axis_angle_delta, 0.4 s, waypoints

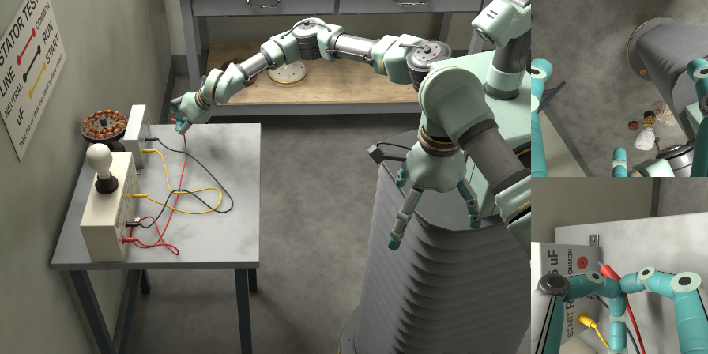R 597 -591 73, 44 -48 -75, -48 59 -66, 2, tips 0 -7 130, 10 4 133, -9 3 133. L 307 228 426, 0 0 -100, 0 -100 0, 142, tips 0 82 147, 71 -41 147, -71 -41 147. Base. Camera 737 810 1160, -20 -70 -69, -96 29 -2

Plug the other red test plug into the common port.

right position: 3.3 -2.7 -1.8; rotation: -0.08 -0.02 1.00 26.3; gripper: 0.0; thumb: 0.0 0.2 -0.1; index: -0.8 -0.2 -0.6; middle: 0.9 -0.3 -0.6
left position: 0.0 0.0 0.0
base: 0.0 0.0 0.0
